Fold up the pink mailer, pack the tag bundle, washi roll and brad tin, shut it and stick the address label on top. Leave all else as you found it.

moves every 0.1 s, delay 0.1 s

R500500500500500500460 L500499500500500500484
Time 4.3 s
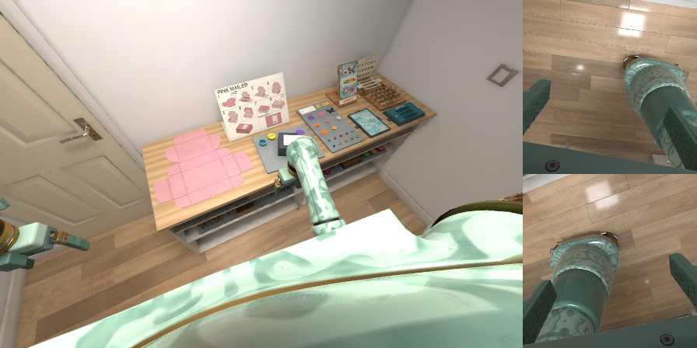C557 R530662335500600499594500533110e546614265 L375630273500600500594500534110e370565201

R500500500500500500460 L511492510
R500500500500500500460 L527481525
R501500500500500500460 L538473536
R501500501500500500460 L542471540
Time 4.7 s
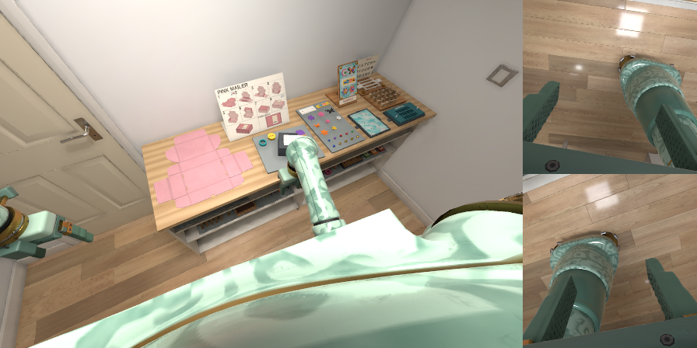C557 R530662335501600499594500533052e546614265 L383625279500600500594500534094e371568206

R501500500500500500463 L542471540
L541471539
L540471538
L541471538501501499500e514494554
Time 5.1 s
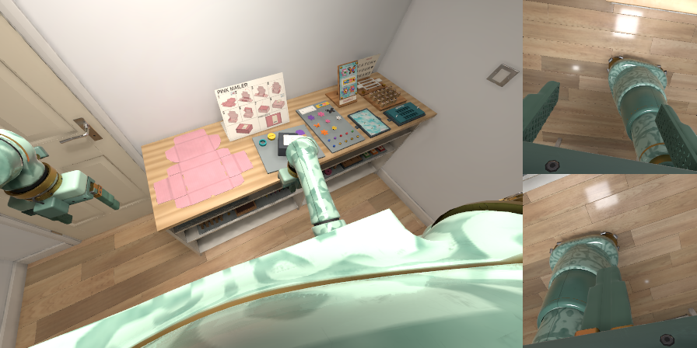C557 R530662335501600499594500533000e546614265 L400613296499600500594501534094e374571227

L542471538e517490554
L541471538e519485553
L531478528500500500500e516486539
R500499500 L514490513
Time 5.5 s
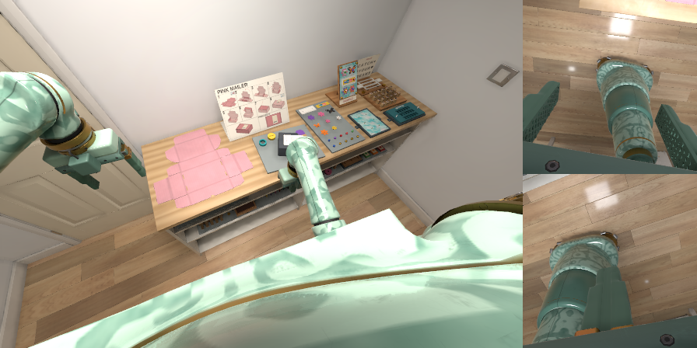C557 R530662335501600499594500533000e546614265 L417601312500600500594500533094e380567250

hold
L499500498
hold
hold
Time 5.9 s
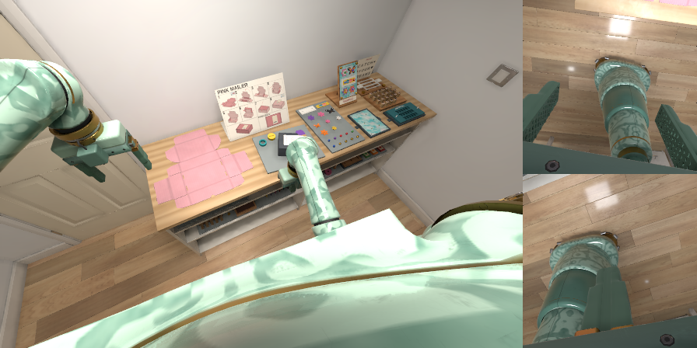C557 R530662335501600500594500533000e546614265 L419600314500600500594500534094e383565255

L501500500
R501500500 L501500500
hold
hold
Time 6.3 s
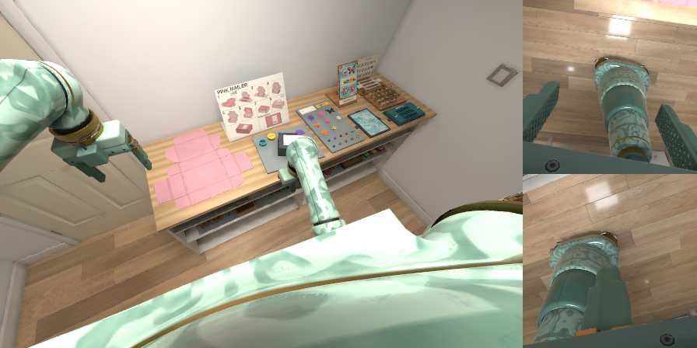C557 R530663335501600499594500533000e546614265 L419600314500600500594500534094e382565255

R500499500
R497497504501500501500
R488490512503499503500e500499508
R475480521506497505500e501498516
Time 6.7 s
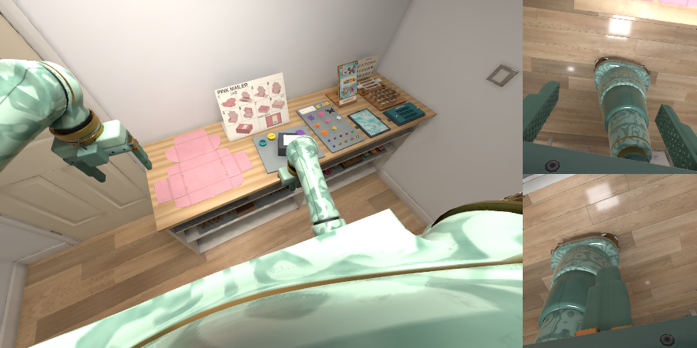C557 R529662336500600501594500533000e546614265 L419600314500600500594500533094e382565255

R463468530510495507500e502496524
R452458535512494510500e502493530
R443448535513492512500e502489537
R437438531513490513500e503485543
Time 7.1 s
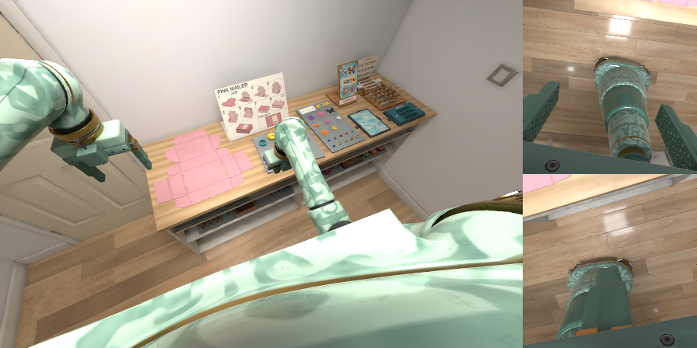C557 R512647349488598515591505540000e546612275 L419600314500600500594500534094e382565255

R434433523513488513500e504480547
R434431512511486512500e506474550
R438435500508486511500e508468552
R447442490505486508500e510462551
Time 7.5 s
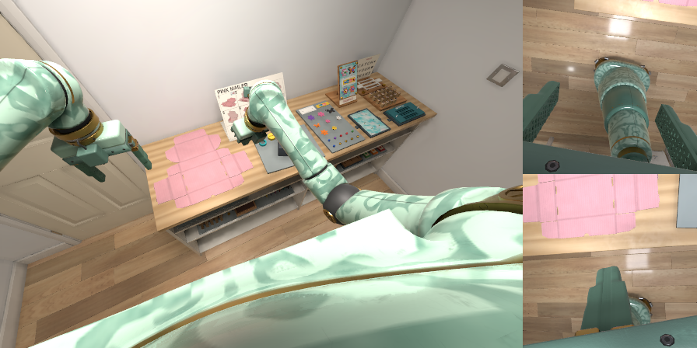C557 R484619358468591527581511557000e547604294 L419600314500600500594500534094e382565255

R459452481503486504500e512457549
R473465476500488500500e514452546
R489478475496492496500e516449541
R505488479493497492500e518447535
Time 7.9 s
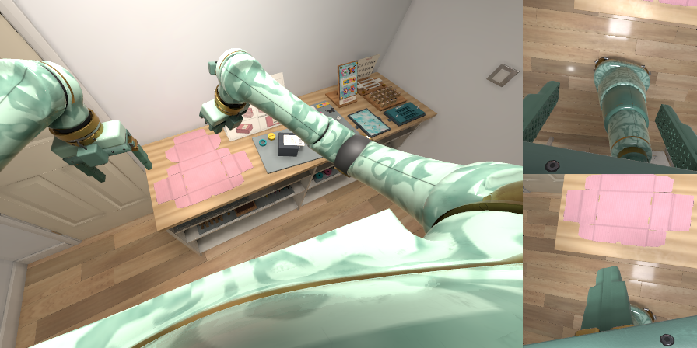C557 R469601350461589524570511571000e552586315 L419600314500600500594500534094e383565255

R518496484492501490500e520446529
R529501488491505488500e522446523
R538503493490510487500e522448517
R542502496490513488500e521451512
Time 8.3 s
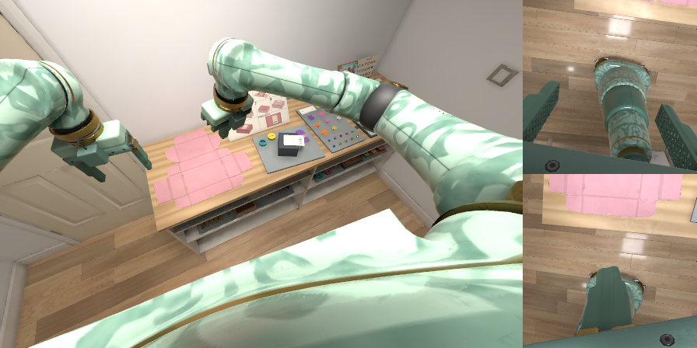C557 R477600344475596516574508567000e560564327 L419600314500600500594500533094e382565255

R543501498490515489500e521457507
R542500500491516490500e521464503
R538499500492516491500e516468501
R532498500493514493500e515474499
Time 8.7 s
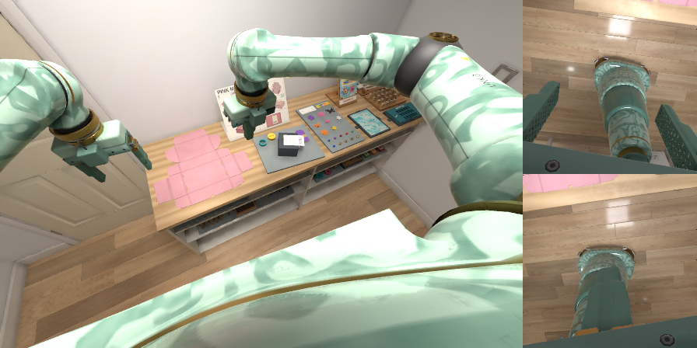C557 R494601344492599507588503548000e569546330 L419600314500600500594500534094e382565255

R525497500495512495500e510480499
R518498499496509496500e508486499
R510499499e505494499
R504499500499501499500e501496500
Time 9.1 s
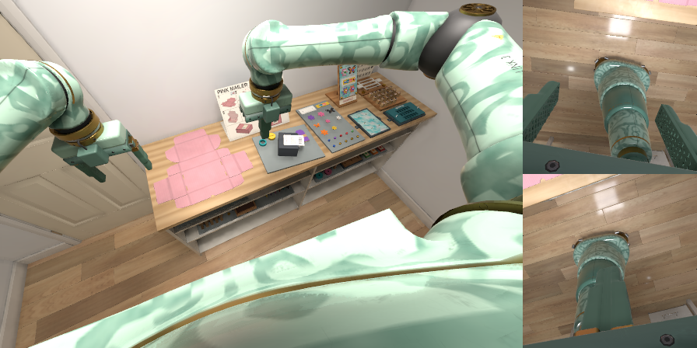C557 R503600344499600500594500534000e574537330 L419600314500600500594500534094e382565255

R501500499e499498500
hold
hold
hold
hold
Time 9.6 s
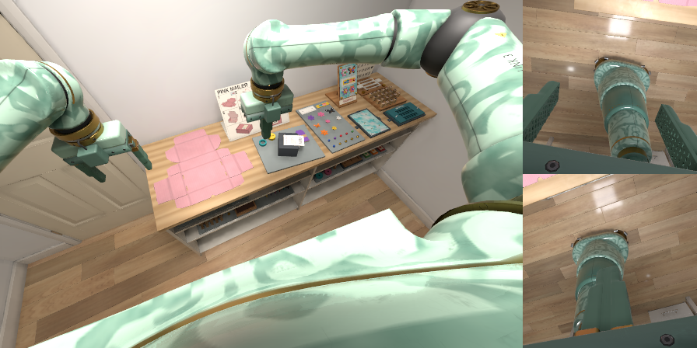C557 R504600344500600500594500534000e574537330 L419600314500600500594500534094e382565255

hold
R500499499
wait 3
R500501500
R500503500e499503500 L501503499e497497500
R500506499e499505500 L500507499e494495500
R500510499e500508500 L500510500e494498500
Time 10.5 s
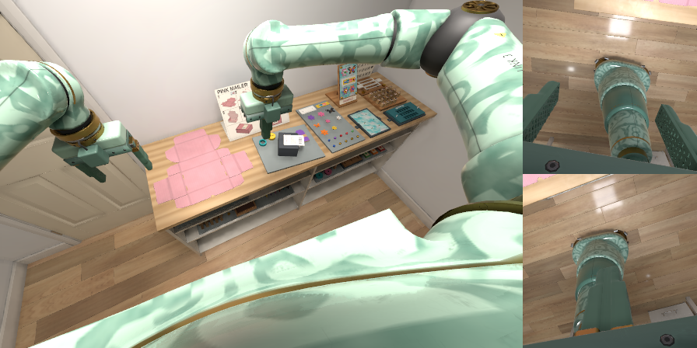C557 R504600344500600500594500534000e574536330 L419600313500600500594500534094e382564255

R500513499e499512500 L500512500e495502500
R500516500e499515500 L500516500e496507500
R500519500e500518500 L500519499e496510500
R500523499e500521500 L500523499e497513500
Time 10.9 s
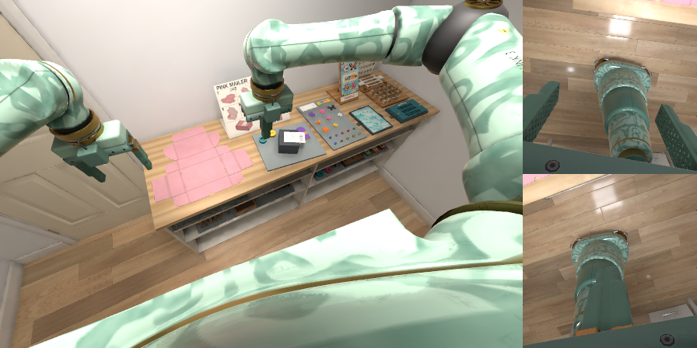C557 R504600343500600500594500534000e574534330 L419600314500600500594500534094e380558255

R500526499e499522500 L500525500e498515500
R500525500e499522501 L500525500e498516500
R500523500e500522500 L500523499e498517500
R500522500e500522500 L500522499e498517500
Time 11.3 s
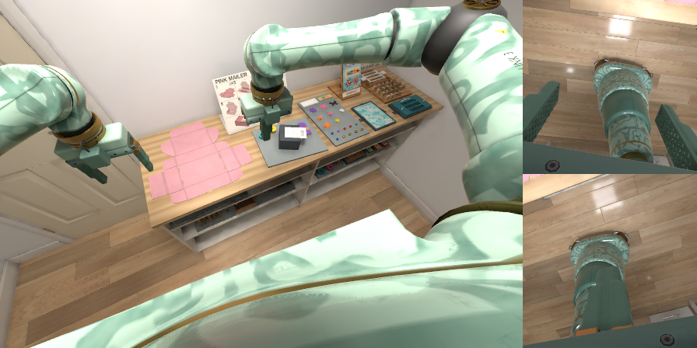C557 R504601343500600500594500534000e574534330 L419601313500600500594500534094e379555255

R501521499e500521501 L501521499e499517501
R501521499e500520501 L500521500e499517501
R500520500e500519501 L500520500e499517501
R500520500e499520501 L500521499e499517501
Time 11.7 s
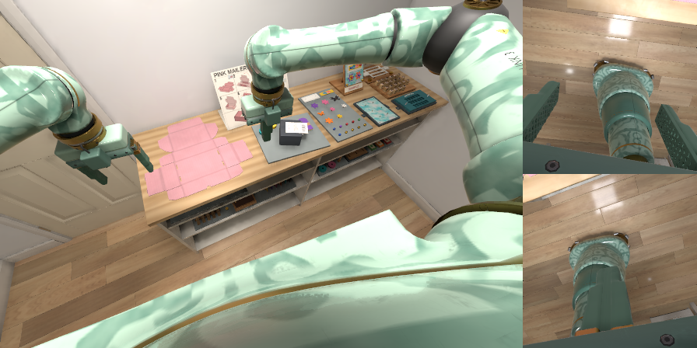C557 R504602343500600500594500534000e574534330 L419602313500600500594500534094e378553254

R500520499e500519501 L500520499e499516501
R500519499e500519501 L500519500e499516501
R500519500e500519501 L500519500e499516501
R501518500e500518501 L500518499e499516501
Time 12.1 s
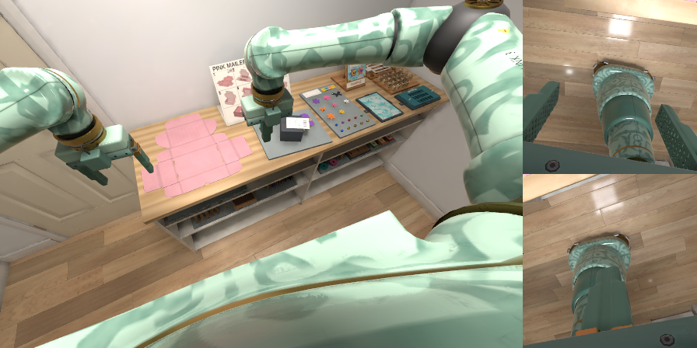C557 R504602342500600500594500534000e574534330 L419602313500600500594500534094e378552254

R501518499e500517501 L500517499e499515501
R500517499e500517501 L500517500e499515501
R500516500e499517501 L500516500e499514502
R500518500e500518502 L500518499e498516502
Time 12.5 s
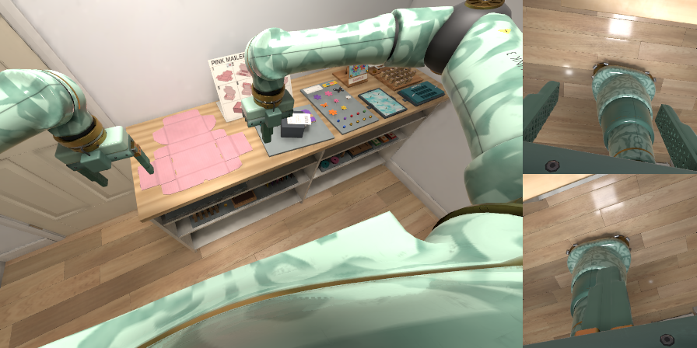C557 R504602342500600500594500534000e575534329 L419602312500600500594500534094e378551254

R500521500e500521502 L500521499e498519502
R500523500e500523502 L500523500e498520502
R500522500e500522502 L501522500e498520502
R501522499e500522502 L501522499e498520502
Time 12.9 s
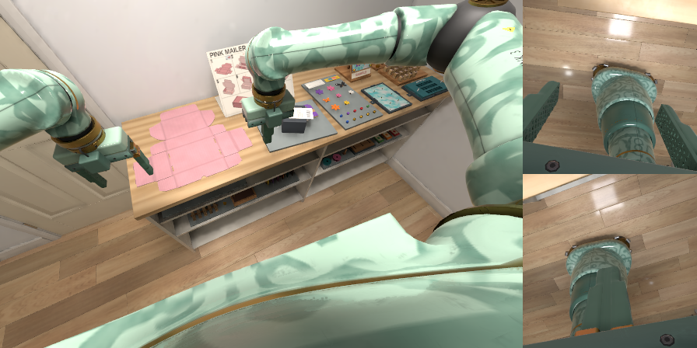C557 R505601341500600500594500534000e575533329 L420601311500600500594500534094e377549253

R501523499e500522502 L500522499e498520502
R500524499e500523503 L500523500e498521502
R500523500e499523503 L500524500e498521503
R500522500e500523503 L500523500e498520502
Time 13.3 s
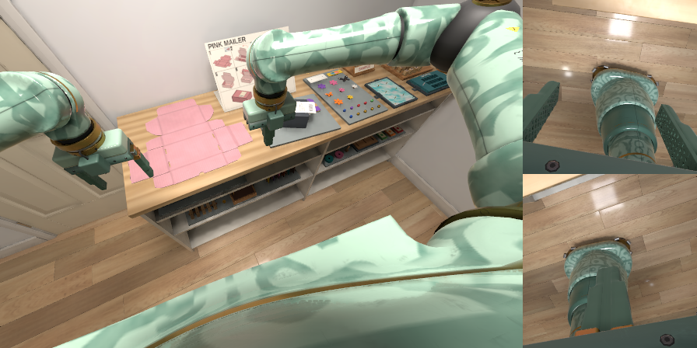C557 R505602339500600500594500534000e576533328 L420601309500600500594500534094e377548252

R500520500e500521503 L500520499e498518502
R500520499e499520503 L500520499e498518502
R500519499e500519503 L500519499e498518503
R500520499e500520503 L500520500e498518503
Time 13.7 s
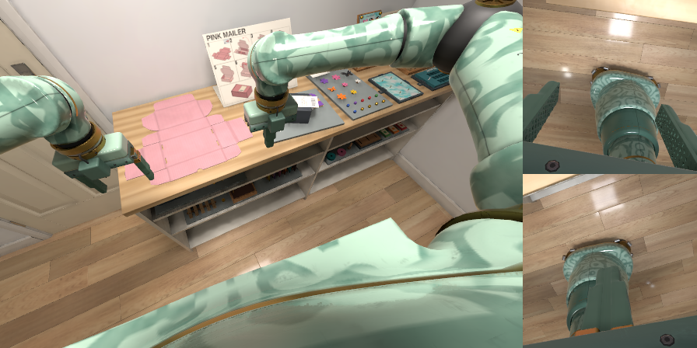C557 R506602337500600500594500534000e576533328 L421602307500600500594500534094e376547251

R500520500e500519504 L500520500499501500500e498518503
R500519500e500519504 L500519500e498518503
R501520499e500520504 L500520499500500500500e497518503
R501521499e500521504 L500521499e496519502
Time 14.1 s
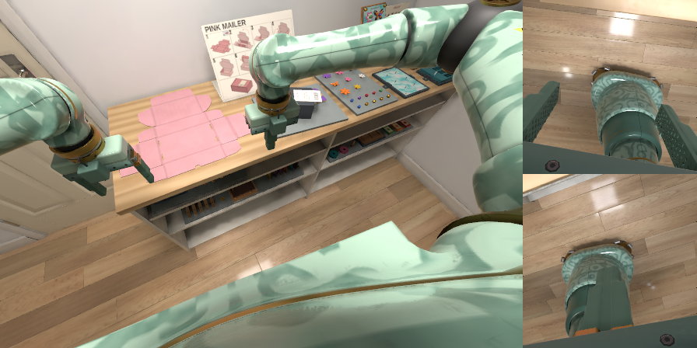C557 R506602335500600500594500534000e577533327 L422602305500600499594500533094e376546250

R500522500e500521505 L500521499e496519503
R500522500e499521505 L500522500e497519503
R500521499e500520505 L500521500e497518503
R500518499e500519505 L501518499e497517503
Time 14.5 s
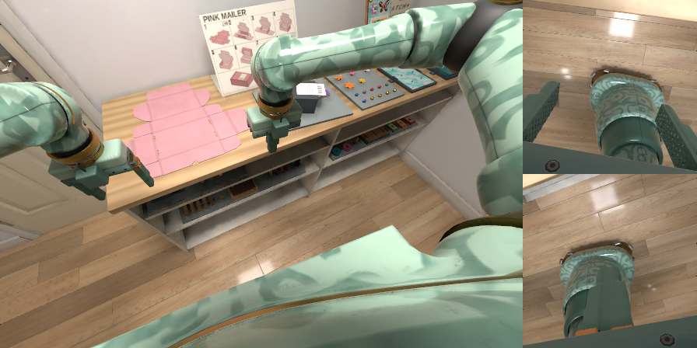C557 R508602332500600500594500534000e578532326 L423601302500600500594500533094e376545248

R501516500e500517505 L500516499e496515503
R501512500e500515504 L500513500e496513503
R500509499e500511503 L500509500e497508503
R500505499 L500505499
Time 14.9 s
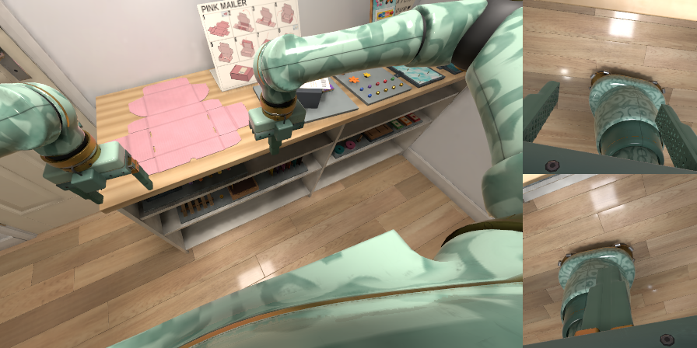C557 R509599329500600500594500534000e580531325 L424599299500600500594500534094e375543247

R500503499
L501501499
hold
hold
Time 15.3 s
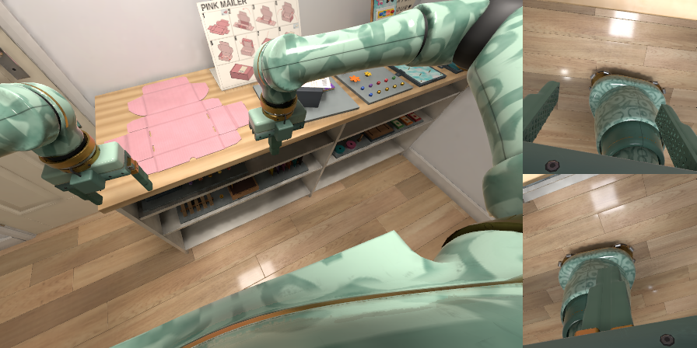C557 R509599329500600500594500534000e580531325 L424599299500600500594500533094e375543247

hold
hold
B501500501
B504500502
B508500503
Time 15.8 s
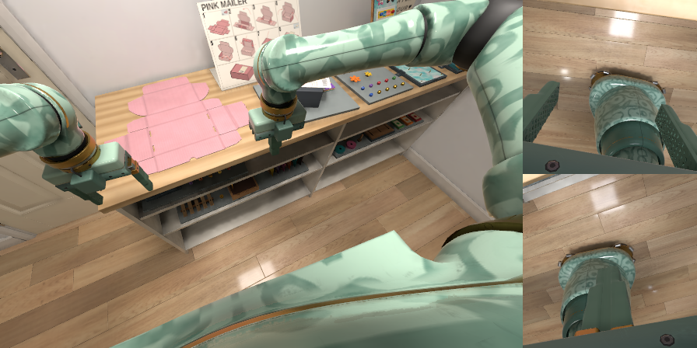C557 R509599329500600500594500534000e580531325 L424599299500600500594500533094e375543247

B512501504
B515501505
B518501507
B520501508
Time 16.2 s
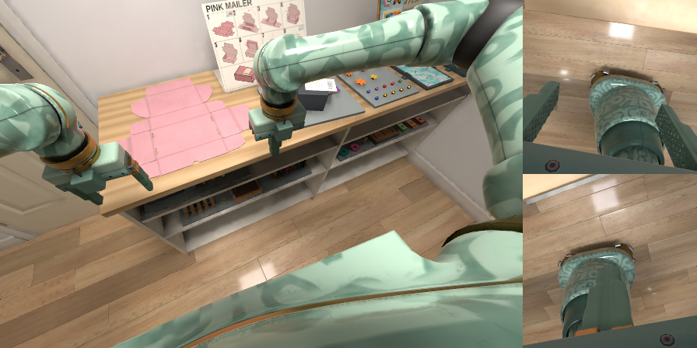C557 R509599329500600500594500534000e580531324 L424599299500600500594500533094e375543246

B522501509
B524501509
B525502510
B526502510
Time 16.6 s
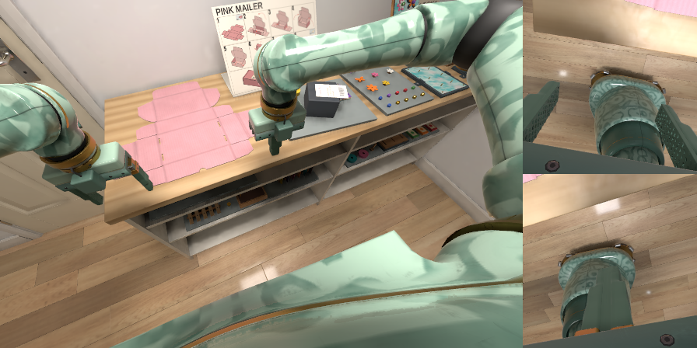C557 R509599329500600500594500534000e581531324 L424599299500600500594500533094e376543246

B526501510
B525501510
B524502509
B522502508
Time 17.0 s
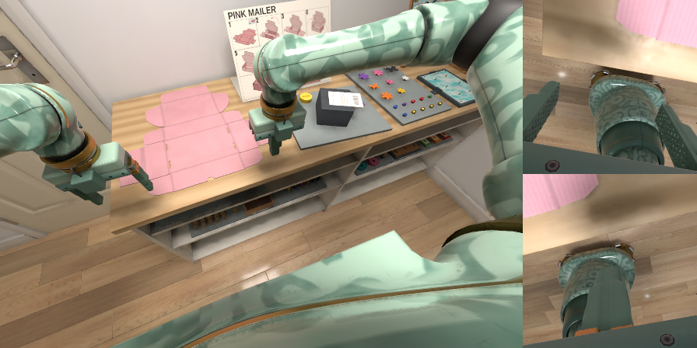C557 R509600329500600500594500534000e581531324 L424599299500600500594500533094e375543246

B520501508
B518501507
B515501506
B512500504
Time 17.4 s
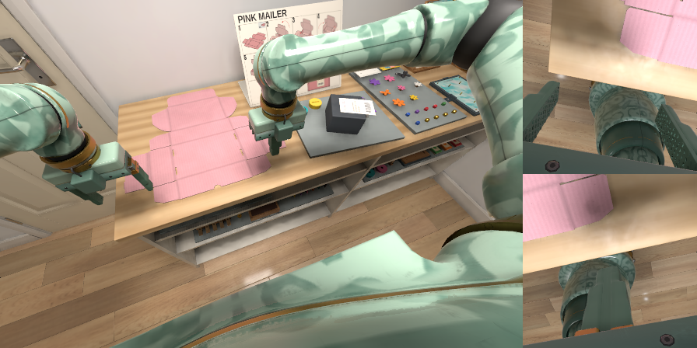C557 R509600329500600500594500534000e580531324 L424599299500600500594500533094e375543246

B508500503
B504500502
hold
hold
